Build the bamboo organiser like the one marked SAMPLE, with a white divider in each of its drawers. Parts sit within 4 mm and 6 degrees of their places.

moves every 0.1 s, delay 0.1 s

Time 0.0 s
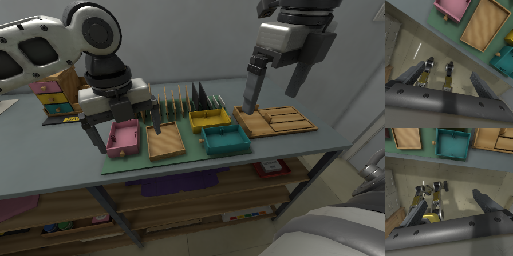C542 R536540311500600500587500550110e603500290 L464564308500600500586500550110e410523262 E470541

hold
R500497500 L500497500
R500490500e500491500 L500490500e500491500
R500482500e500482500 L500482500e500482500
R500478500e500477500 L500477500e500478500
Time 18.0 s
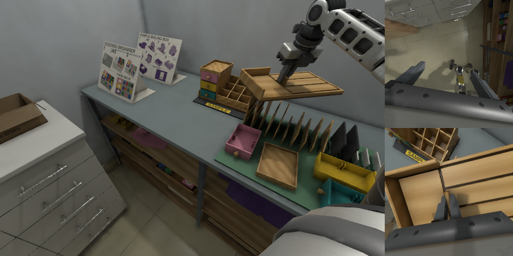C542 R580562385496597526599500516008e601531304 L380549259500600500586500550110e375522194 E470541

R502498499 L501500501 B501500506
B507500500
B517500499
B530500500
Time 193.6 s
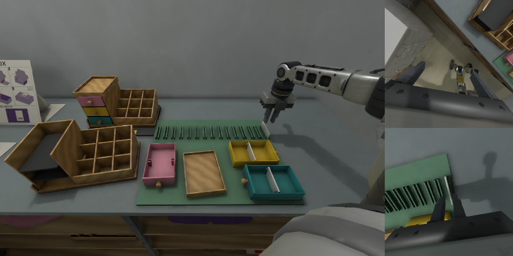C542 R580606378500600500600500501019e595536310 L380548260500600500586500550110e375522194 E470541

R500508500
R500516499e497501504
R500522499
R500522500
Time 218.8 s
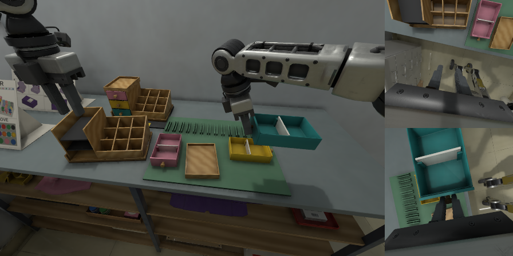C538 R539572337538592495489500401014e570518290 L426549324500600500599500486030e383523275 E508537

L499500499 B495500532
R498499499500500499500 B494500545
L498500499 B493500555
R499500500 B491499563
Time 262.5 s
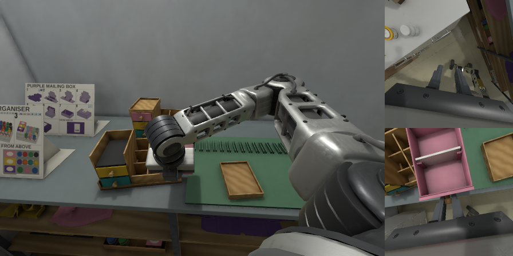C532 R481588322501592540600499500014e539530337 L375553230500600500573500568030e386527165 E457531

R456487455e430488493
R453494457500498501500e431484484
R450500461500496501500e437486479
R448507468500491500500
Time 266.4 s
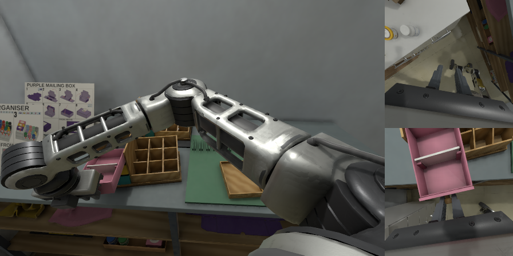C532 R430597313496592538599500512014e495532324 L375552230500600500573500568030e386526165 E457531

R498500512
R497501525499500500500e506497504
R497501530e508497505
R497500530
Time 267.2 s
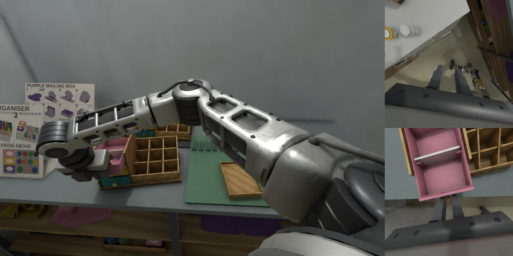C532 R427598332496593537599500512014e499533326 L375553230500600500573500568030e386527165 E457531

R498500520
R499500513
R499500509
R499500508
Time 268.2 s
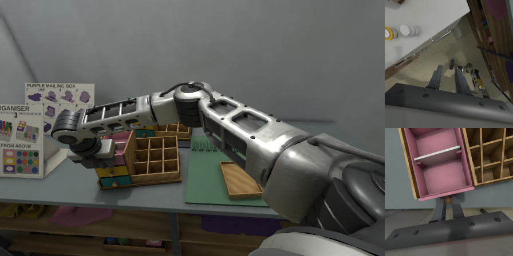C532 R426598342496593537599500512014e499534327 L375553230500600500573500568030e386527165 E457531

hold
hold
hold
R500494498
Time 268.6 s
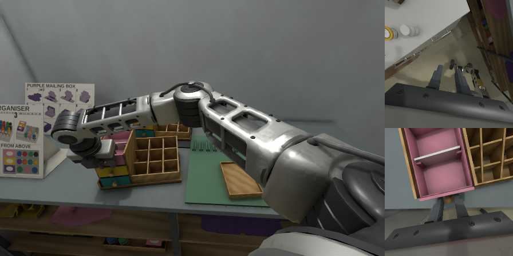C532 R426598342496593537599500512025e499534327 L375553230500600500573500568030e386527165 E457531

R501485494
R501477490
R501474489e501482499
R504478492499503500500e500484499
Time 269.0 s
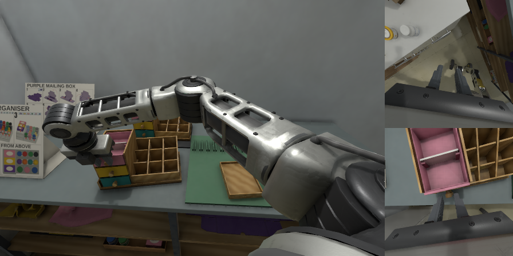C532 R427589339495593537599500512025e500529327 L375553230500600500573500568030e386527165 E457531

R510486497499509499500e505492501
R521492503499514500500
R534494507498517500500
R547495510497521500500
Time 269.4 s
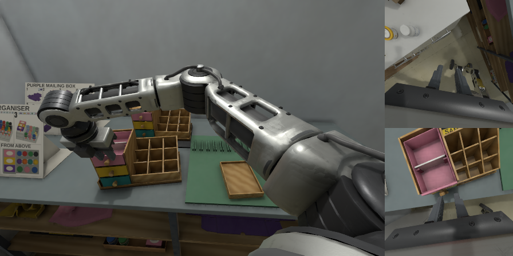C532 R433584339501593536600500496025e503526328 L375553230500600500573500568030e386526165 E457531

R557497513497524500500
R562500516497526501500e547497514
R563504517497527501500
R563507518497528501500
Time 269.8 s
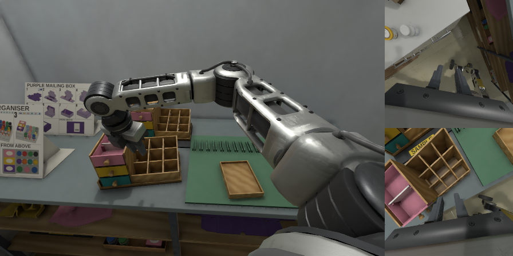C532 R462584346514595528590500456025e526526336 L375553230500600500573500568030e386527165 E457531

R561509519498528501500
R560511520498528501500
R559512522498527502500e549505496
R558512523498526502500
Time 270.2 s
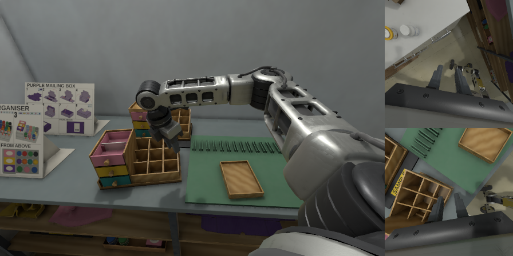C532 R485588354521596519567500426025e543529337 L375552230500600500573500568030e386526165 E457531

R557512523498525502500
R557515524499523502500
R556517524499521502500
R555520522499519501500
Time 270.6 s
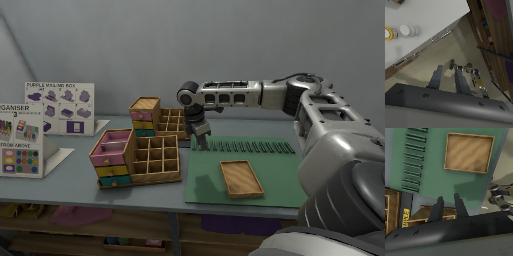C532 R511594364522597509535500407025e563532333 L375552230500600500573500568030e386526165 E457531

R554523519500517501500
R549526515500513501500
R541526511500510501500
R530523508500507501500
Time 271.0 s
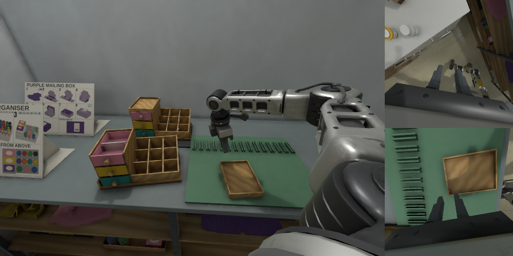C532 R535606372521598502511500401025e577536326 L375552230500600500573500568030e385526165 E457531

R519517504501504500500
R510510502501502500500
R504503501500501500500
R500500500
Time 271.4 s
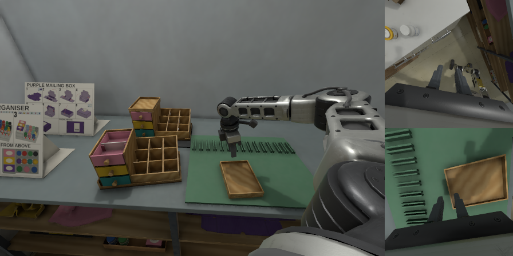C532 R541611374521598501506500400025e579537325 L375552230500600500573500568030e386526165 E457531

hold
hold
hold
R501508500e499497502
R502516499
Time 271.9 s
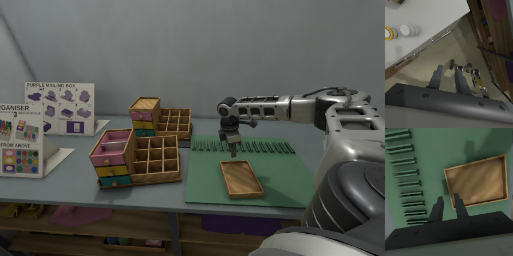C532 R540611374521598501507500400025e578537325 L375552230500600500573500568030e386526165 E457531

R504521499
R505522499
R504519500
R503514500
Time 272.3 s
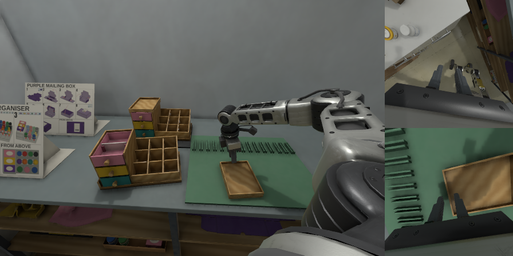C532 R542619373521598501506500400025e577538325 L375553230500600500573500568030e386527165 E457531

R501507500
hold
R500500500
R500500500500500500474
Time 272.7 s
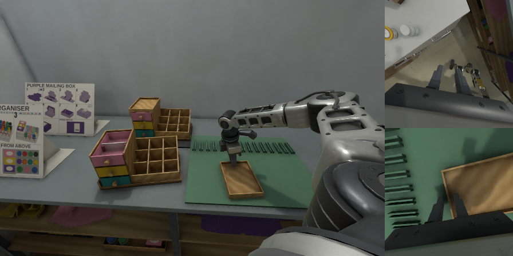C532 R543623373521598501507500400025e577539326 L375553230500600500573500568030e386527165 E457531

hold
hold
hold
R500499500
R500492500
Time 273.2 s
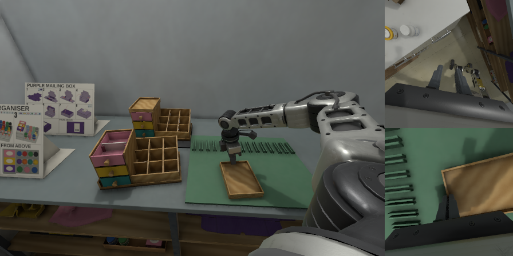C532 R543623373521598501507500400003e577539326 L375553230500600500573500568030e386527165 E457531

R500483500
R500474500
R500470500
R500474500
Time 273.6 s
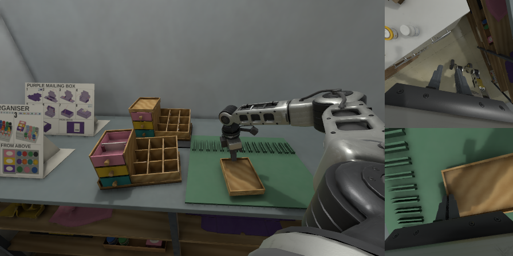C532 R543615373521598502507500400003e580537324 L375553230500600500573500568030e386527165 E457531

R500482500
R500491500
hold
hold
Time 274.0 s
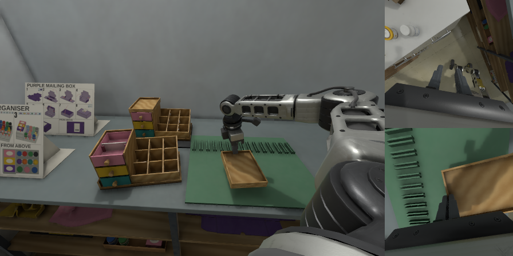C532 R543608373521598502507500400003e581536323 L375553230500600500573500568030e386527165 E457531

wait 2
R490495498500491500500
R477491496500482500500
R464485496499475500500
R455482496499470500500
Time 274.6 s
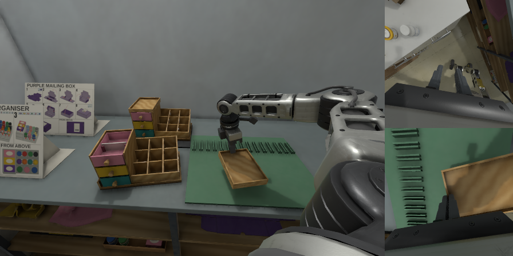C532 R538606373520598505520500402003e580536324 L375553230500600500573500568030e385527165 E457531

R448480495499468500500e478493513
R445479494500468501500e473492514
R443479493500468501500e470492514
R443480493499467500500e466492514
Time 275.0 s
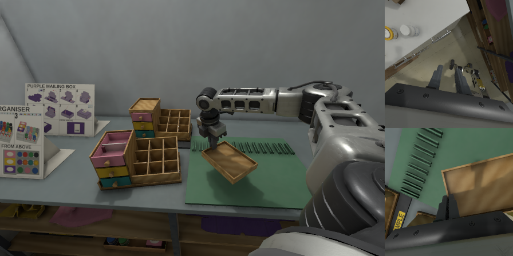C532 R513597370515598514567500426003e567534331 L375554230500600500573500568030e386527165 E457531

R443480493499467500500
R443481492499468500500
R443482492500468500500
R443482491500467500500
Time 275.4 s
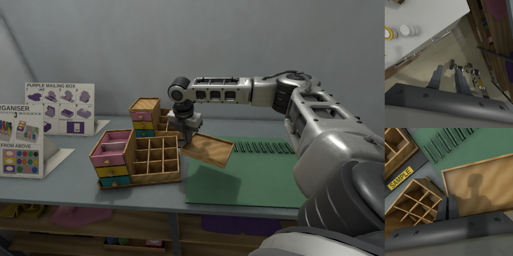C532 R488588367507598518595499468003e550530336 L375553230500600500573500568030e386527165 E457531

R445483491499467500500e461492504
R447484491499467500500e463491501
R449486490500467500500e463492499
R451487489500467500500e466495497
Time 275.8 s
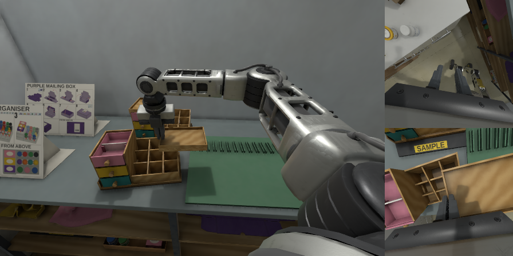C532 R463581362497598518598499518003e533526336 L375553230500600500573500568030e386527165 E457531

R454487489500467500500e465497496
R457489490500467500500e467496494
R460490490500467500500
R463491490500467500500
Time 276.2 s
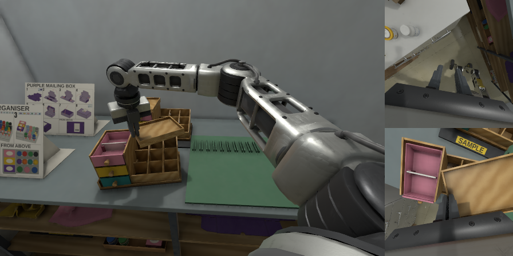C532 R443576358489598514577500564003e518525334 L375553230500600500573500568030e386527165 E457531

R467493490500467500500
R471495490500468500500
R477496492501470500500
R483498493501473499500
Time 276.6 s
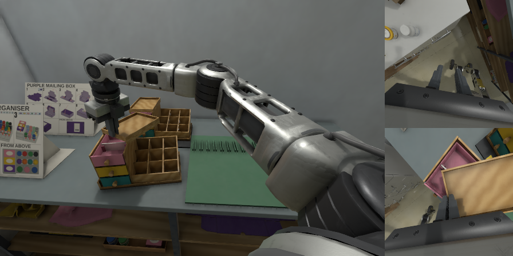C532 R431573354484598507543501590003e509526331 L375553230500600500573500568030e386527165 E457531

R488500494501478499500
R492501496500482500500
R496501497500484500500
R498502497501486500500
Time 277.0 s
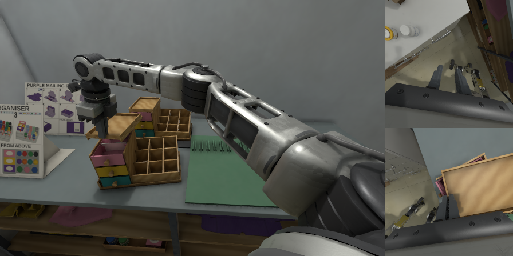C532 R425573351483598501506500600003e502527328 L375553230500600500573500568030e386527165 E457531

R498506496501487499500
R499510494501489498500e496502499
R500513494501494498500e498502500
R500513495501499498500e499502499
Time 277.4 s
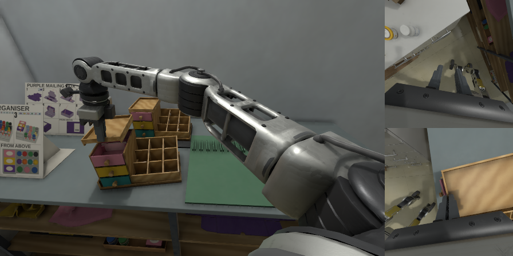C532 R424577349485599499488499599003e501529327 L375553230500600500573500568030e386527165 E457531

R500508496e498503500
R500502499
R501500500500500500500
hold
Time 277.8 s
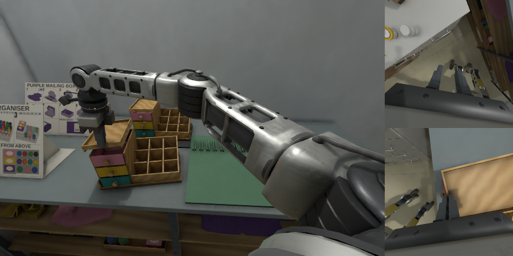C532 R424580347486599499488499599003e501530327 L375553230500600500573500568030e386527165 E457531

hold
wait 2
R500503501
R500507501
R500509500
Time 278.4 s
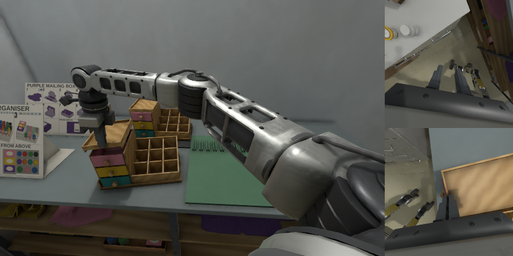C532 R424581348486599499488499599003e501530327 L375553230500600500573500568030e386527165 E457531

R501508500501499500500
R505505501
R509501501
R507500501
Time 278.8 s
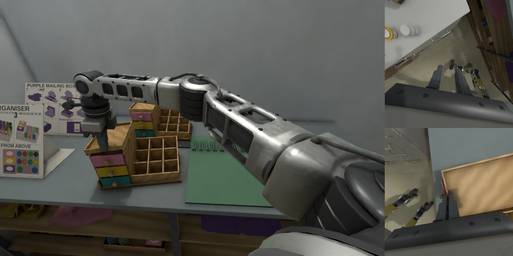C532 R425584348486599500487498599003e502531328 L375553230500600500573500568030e386527165 E457531

R502500501500500501500
R501503500500500504500
R501505499499500506500
R500504497499501505500
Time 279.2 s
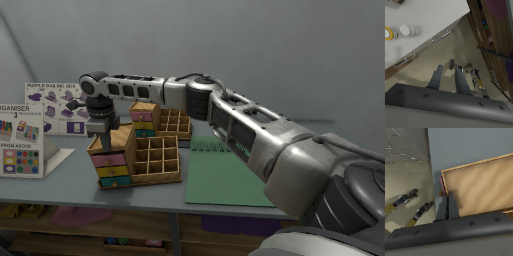C532 R427584348482598499487498599003e507533331 L375553230500600500573500568030e386527165 E457531

R498502496
R498501497
R499501498
hold
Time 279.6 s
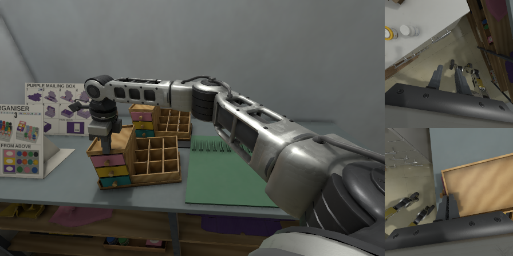C532 R426586347479598499488499599003e508533331 L375553230500600500573500568030e386527165 E457531

hold
hold
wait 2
R500500500500500500517
hold
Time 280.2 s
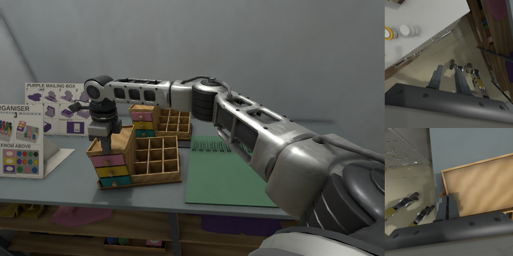C532 R426586347479598499488499599005e508533331 L375553230500600500573500568030e386527165 E457531

R500500500
hold
R501495500
R503486500
R505478500
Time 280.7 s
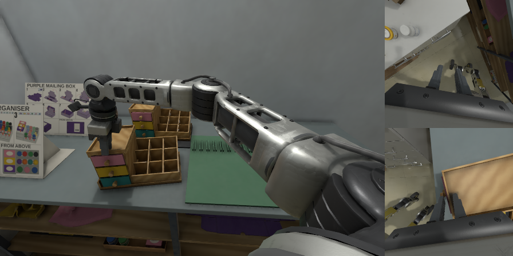C532 R427584346479598499488499599020e508533331 L375553230500600500573500568030e386527165 E457531

R506475500
R508476498500500500504e507486502
R512480493e514485503
R519481487500500499513e520489505
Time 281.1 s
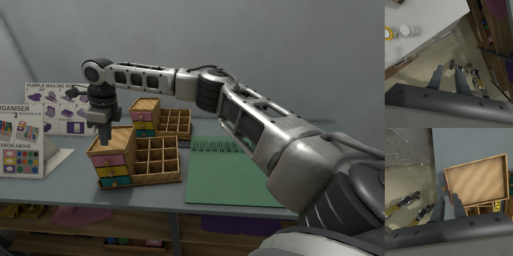C532 R431572345479598499488498599024e513526332 L375553230500600500573500568030e386527165 E457531

R525480481e526491506
R527480479500500500508
R527482479
R522484482499500500503
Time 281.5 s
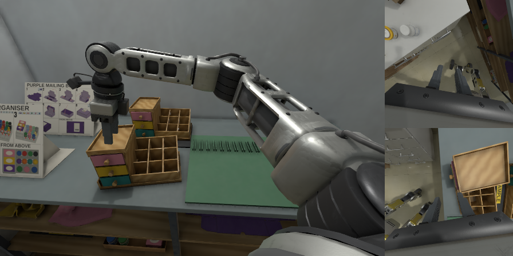C532 R442564337479598499488498599041e524522335 L375552230500600500573500568030e386526165 E457531

R516489487
R509494493
R503498497
hold
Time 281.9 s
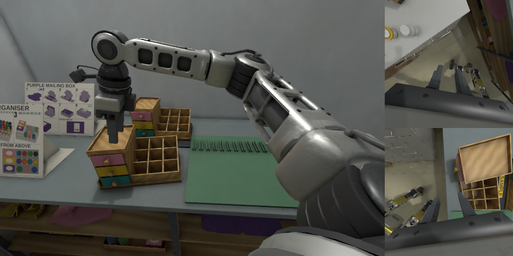C532 R447560333479598499488499599044e528521335 L375552230500600500573500568030e386526165 E457531

hold
hold
hold
hold
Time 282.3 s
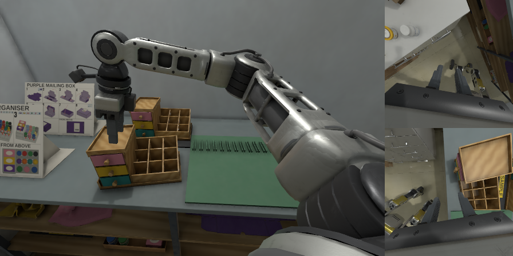C532 R447560333479598499488499599044e528521335 L375552230500600500573500568030e386526165 E457531

hold
hold
hold
hold
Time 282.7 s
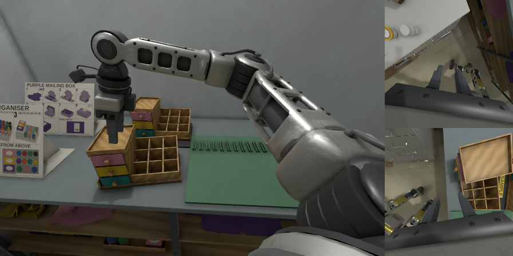C532 R447560333479598499488499599044e528521335 L375552230500600500573500568030e386526165 E457531

done
